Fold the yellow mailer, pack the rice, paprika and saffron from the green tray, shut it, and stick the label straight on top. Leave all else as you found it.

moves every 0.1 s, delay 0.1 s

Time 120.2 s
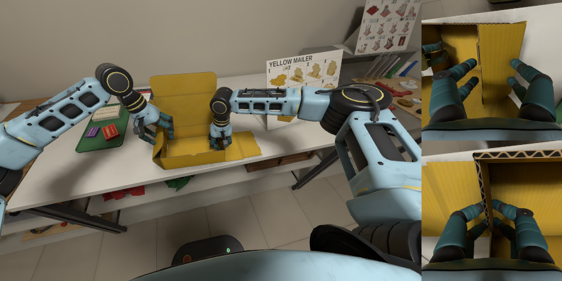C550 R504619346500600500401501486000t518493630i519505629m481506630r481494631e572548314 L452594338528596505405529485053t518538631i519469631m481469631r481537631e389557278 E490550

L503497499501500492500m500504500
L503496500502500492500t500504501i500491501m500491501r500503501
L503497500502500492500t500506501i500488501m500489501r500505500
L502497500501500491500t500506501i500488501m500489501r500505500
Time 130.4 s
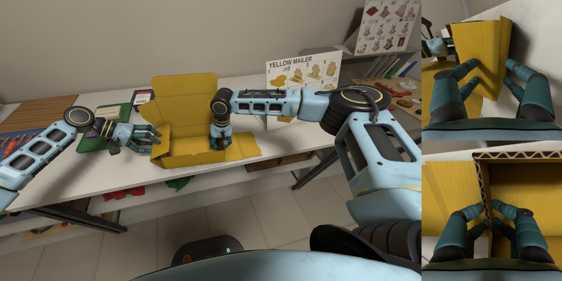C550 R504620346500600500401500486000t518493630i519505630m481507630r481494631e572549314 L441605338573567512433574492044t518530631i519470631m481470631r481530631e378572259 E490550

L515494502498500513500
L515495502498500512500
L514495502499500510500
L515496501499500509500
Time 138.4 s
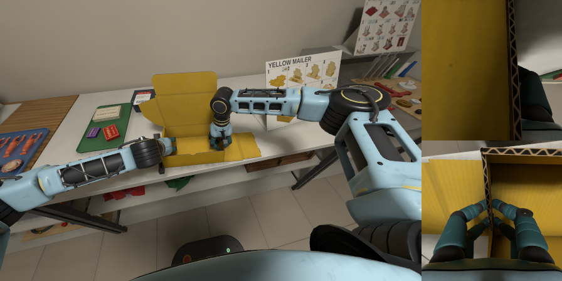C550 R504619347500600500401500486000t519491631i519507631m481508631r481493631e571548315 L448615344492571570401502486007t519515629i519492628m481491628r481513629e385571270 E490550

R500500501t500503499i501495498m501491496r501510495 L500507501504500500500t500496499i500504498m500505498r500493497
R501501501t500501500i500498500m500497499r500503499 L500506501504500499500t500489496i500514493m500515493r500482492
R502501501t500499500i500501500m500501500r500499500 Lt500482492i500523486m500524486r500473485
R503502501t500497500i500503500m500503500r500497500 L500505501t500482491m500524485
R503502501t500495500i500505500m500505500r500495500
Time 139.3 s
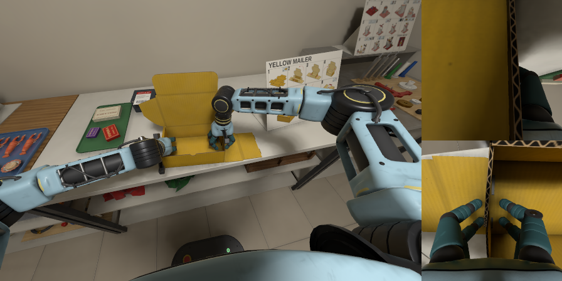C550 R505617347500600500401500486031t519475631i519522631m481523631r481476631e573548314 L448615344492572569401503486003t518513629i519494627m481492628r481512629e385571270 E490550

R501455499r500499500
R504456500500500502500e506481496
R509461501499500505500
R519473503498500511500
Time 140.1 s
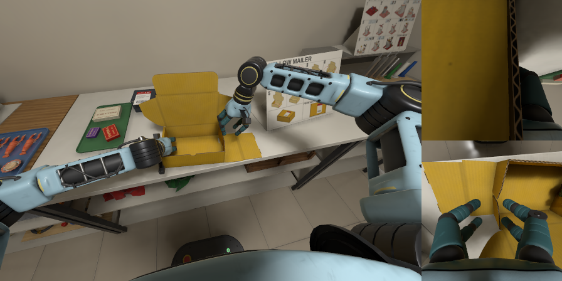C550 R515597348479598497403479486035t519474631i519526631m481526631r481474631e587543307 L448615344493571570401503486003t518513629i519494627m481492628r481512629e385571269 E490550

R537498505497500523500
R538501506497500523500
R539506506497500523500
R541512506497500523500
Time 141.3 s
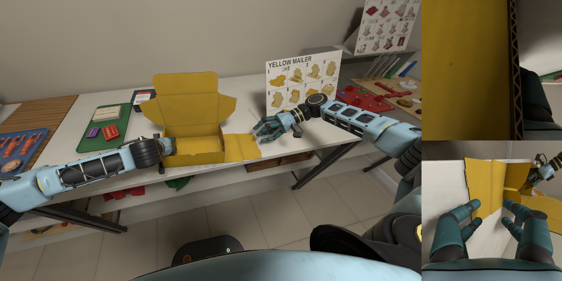C550 R548610353417555488446416492035t519474631i519526631m481526631r481474631e607559287 L448615344493571570401503487003t518513629i519494627m481492628r481512629e384571269 E490550

hold
R499500500
hold
R500503497500501500500
R501510490500504500500
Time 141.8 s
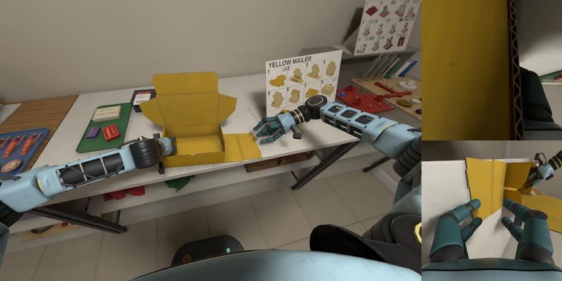C550 R548610353417554488446416493035t519474631i519526631m481526631r481474631e607559287 L448615344493571570401503487003t518513629i519494627m481492628r481512629e385571269 E490550

R501515488500505500500
R499517490
R498514495
hold
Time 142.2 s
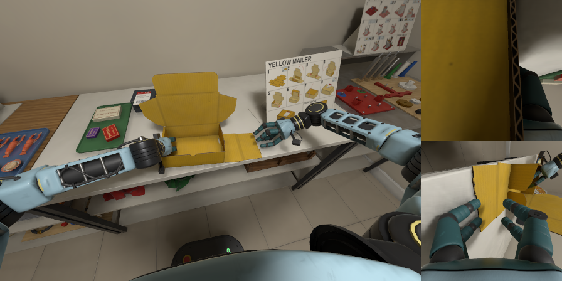C550 R548615350416554492446416495035t519474631i519526631m481526631r481474631e609560284 L448615344493571570401503487003t518513629i519494627m481492628r481512629e384571270 E490550

R496503499
R491501499
R488500499t500499500
R489500499
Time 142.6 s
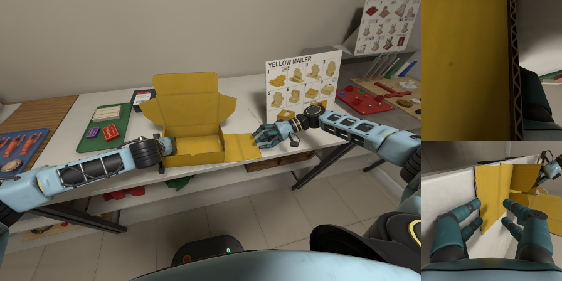C550 R546617350416554492446416495035t519475631i519526631m481526631r481475631e609560284 L448615344493571570401503487003t518513629i519494627m481492628r481512629e385571270 E490550

R491500499
Rr500499501
R492498499
R492491498500500501500
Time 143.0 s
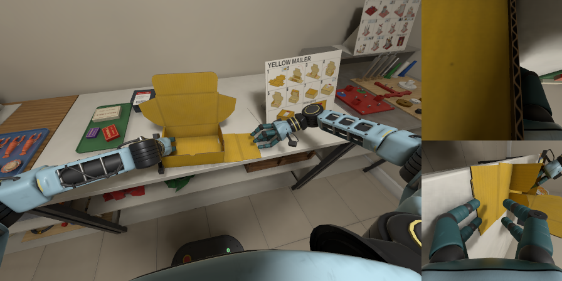C550 R545616350417555492445417495037t519473631i519526631m481526631r481473631e609560285 L447615344493571570401503487003t518513629i519494627m481492628r481512629e384571269 E490550

R489483498501500499500
R486476498501500496500t500504499i500496499m500495499r500506499
R481473497501500492500t500509499i500491498m500491498r500512498
R476473497500500488500i500490498m500491498r500514497
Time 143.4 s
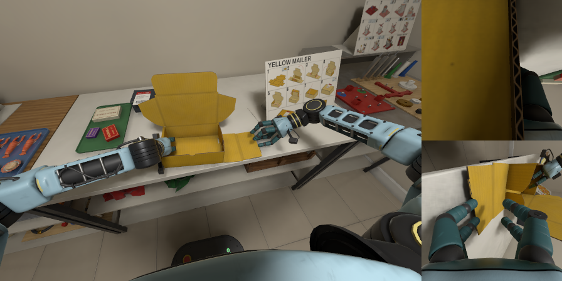C550 R543611350420559493441419494039t519470631i519525631m481524631r481470632e610558283 L447615344493571570401503487003t518513629i519494627m481492628r481512629e384571269 E490550

R472475496501500486500t500509499i500491498m500492498r500514497
R468478496501500486500t500509498i500494498m500494498r500513497e494488512
R471485497501500489500i500495498m500495498r500510497
R481492498t500494502i500510502m500510502r500492502
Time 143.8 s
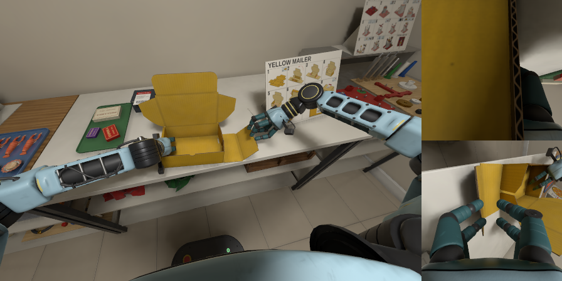C550 R536602349431572494428431493018t519481629i519515628m481515629r481483629e610555285 L447615344493571570401503487003t518513629i519494627m481492628r481512629e384571269 E490550

R497494499500500500500t500490503
R514491501500500505500t500488504i500511503
R526494502500500508500t500491502
R532500503499500510500t500498501
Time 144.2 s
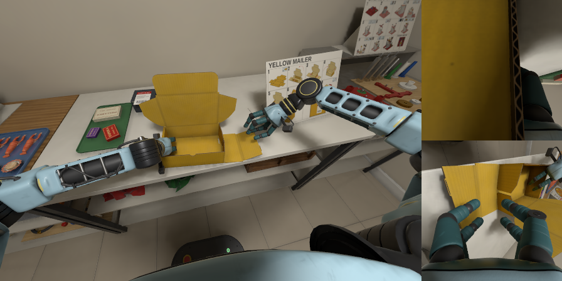C550 R537600349431573494428431493036t519472632i519524631m481524631r481475631e609553286 L448615344493571570401503487003t518513629i519494627m481492628r481512629e385571269 E490550

R532511503499500511500t500502499
R529521502499500511500t500504499
R522528502499500510500
R513534501499500509500
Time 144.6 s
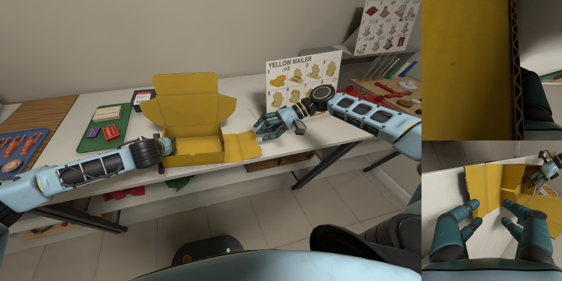C550 R548605350422562493438422494036t519473631i519526631m481525631r481474631e611555282 L448615344493571570401503487003t518513629i519494627m481492628r481512629e385571269 E490550

R505531500499500506500
hold
R500508499500501501500
hold
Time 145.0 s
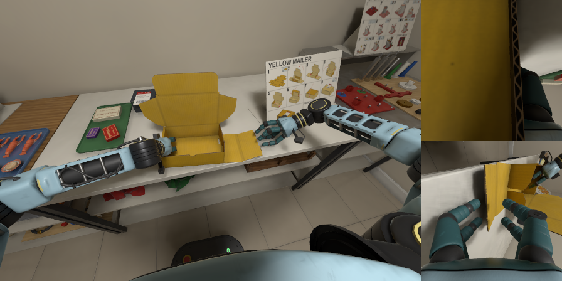C550 R549612350418557492443418495036t519474631i519526631m481525631r481474631e610558283 L448615344493571570401503487003t518513629i519494627m481492628r481512629e384571269 E490550

hold
R499500500
R498501500
R492505498
R485510496
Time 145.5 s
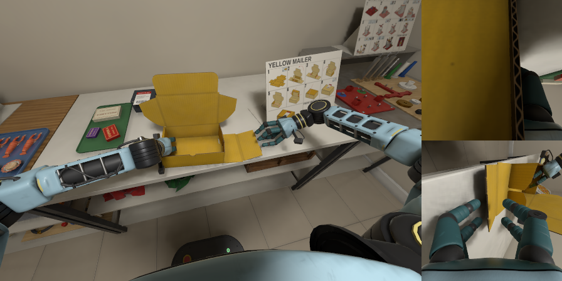C550 R549613350418557493443418495036t519474631i519526631m481525631r481474631e611558283 L448615344493571570401503487003t518513629i519494627m481492628r481512629e385571269 E490550

R477507496
R472500496t500494500i500507500m500507500r500494500
R467493496t500483500i500517500m500518500r500483500
R465490497
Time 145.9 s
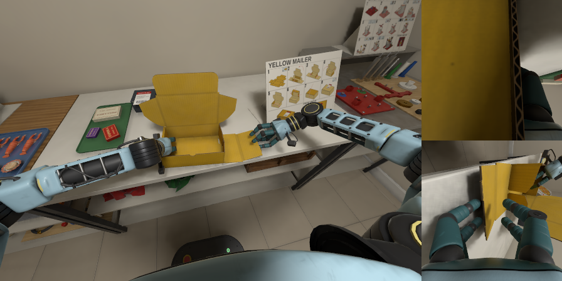C550 R541614349418557493443418495041t519471631i519528631m481528631r481472631e610559284 L448615344493571570401503487003t518513629i519494627m481492628r481512629e385571269 E490550

R464490497i500512500m500512500e495498508
R464490497e494496510
R469486497
R474481497r500499500
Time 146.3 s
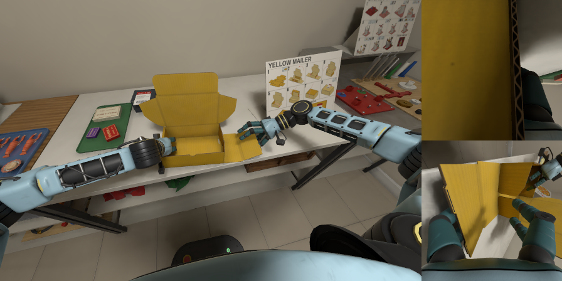C550 R531612348419558493443418495068t519457631i519542631m481542631r481458631e608559286 L448615344493571570401503487003t518513629i519494627m481492628r481512629e385571269 E490550

R479476497501501501500
R481474497500500502500
R482473498500500504500
R481474498500500506500t500502501r500502500
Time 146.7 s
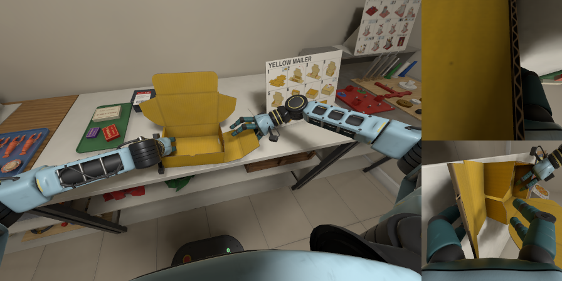C550 R523604347418557494443418495071t519455631i519543631m481542631r481455631e608557288 L448615344493571570401503487003t518513629i519494627m481492628r481512629e384571269 E490550

R480476498499500508500t500503501
R480478498499500511500
R479480498499500514500r500503501
R479482498499500516500t500502500r500501500
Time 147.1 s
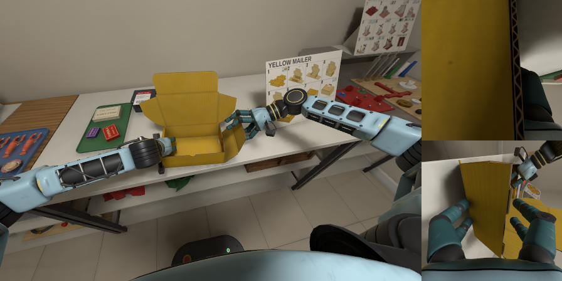C550 R517596347414551493450414496070t519456631i519543631m481543631r481456631e607556289 L448615344493571570401503487003t518513629i519494627m481492628r481512629e385571269 E490550

R477485498498500519500
R477489498498500521500e494521503
R483493499499500516500
hold
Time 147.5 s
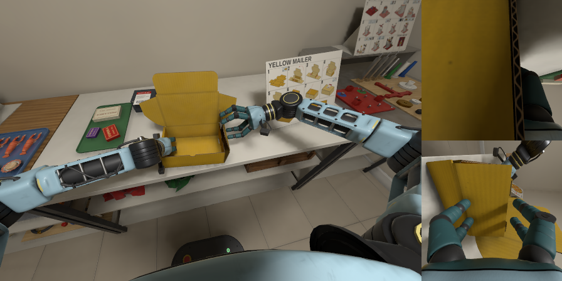C550 R509590346406532492468405497069t519457631i519543631m481543631r481457631e606560290 L448615344493571570401503487003t518513629i519494627m481492628r481512629e385571269 E490550

R497499499500501504500
Rt500501499
hold
hold
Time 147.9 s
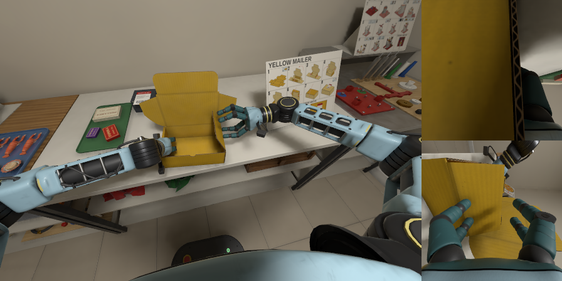C550 R507589346403524493476403498068t519458631i519543631m481543631r481457631e605563290 L448615344493571570401503487003t518513629i519494627m481492628r481512629e385571269 E490550

Rt500499500
hold
R499500499
Rt500498501
hold
R499501499
hold
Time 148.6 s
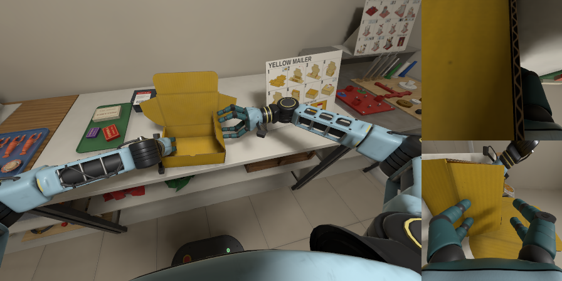C550 R507589346403524493476403498068t519458631i519543631m481543631r481457631e605563290 L448615344493571570401503487003t518513629i519494627m481492628r481512629e384571269 E490550

Rt500498500
hold
R499502499t500511500i500489500m500488500r500512500
R500506499
R501509499t500511500i500489500m500488500r500512500
R503510499t500501500i500497500m500497500r500503500e500509497
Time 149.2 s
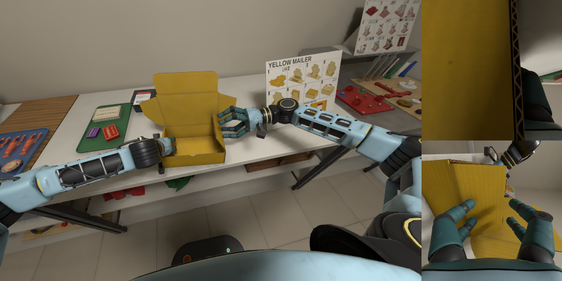C550 R507591346403524493476403498049t519468631i519533631m481533631r481467631e605563289 L448615344493571570401503487003t518513629i519494627m481492628r481512629e385571269 E490550

R503511499t500507498i500489498m500489498r500511498
R503511499t500515496i500476494m500477494r500523494
R502512499500501499500t500523492i500465487m500465487r500535487
R501511499500501498500t500521493i500469487m500470487r500530487
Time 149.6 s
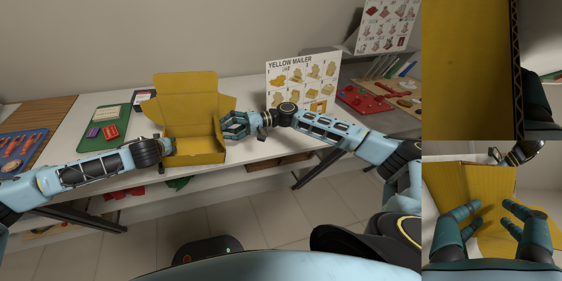C550 R508594345403524493476403498024t519479629i519519629m481519629r481481628e605566289 L448615344493571570401503487003t518513629i519494627m481492628r481512629e385571269 E490550

R500511499500500497500t500490504i500513504m500513504r500487504e499506499
R500511500500500496500t500482507e498508499
R500512500500500496500i500522508
R499513500501500496500t500487503r500490503
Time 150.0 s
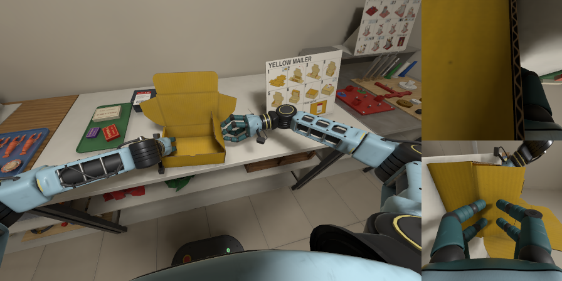C550 R509598345404528493472404498023t519483629i519522630m481522630r481478630e605568288 L448615344493571570401503487003t518513629i519494627m481492628r481512629e384571269 E490550

R497512499501500492500t500486503
R495509499502500485500t500481504
R493507499502500479500t500476505
R493501499502500477500t500498500
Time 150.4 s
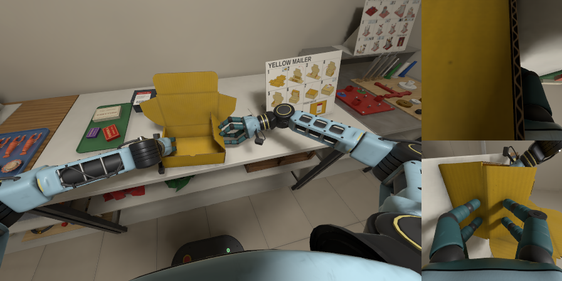C550 R508601345409541493459409497042t519468632i519527631m481526631r481474631e604566290 L448615344493571570401503487003t518513629i519494627m481492628r481512629e384571269 E490550

R493500499502501476500t500505499
R493500500502501475500t500508499
R493500500503501475500
R493501500504502475500
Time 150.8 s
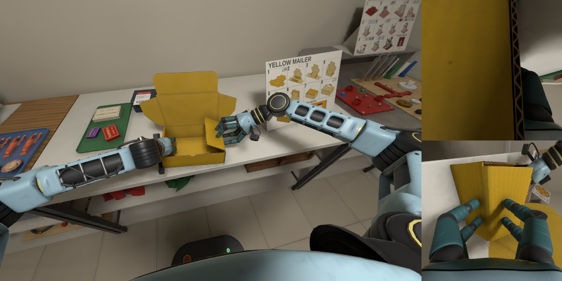C550 R506602345424565494435424495036t519473631i519526631m481526631r481474631e602561294 L448615344493571570401503487003t518513629i519494627m481492628r481512629e384571269 E490550

R493502500506503476500
R493503501508505477500
R494503501511507479500
R495503501514509482500
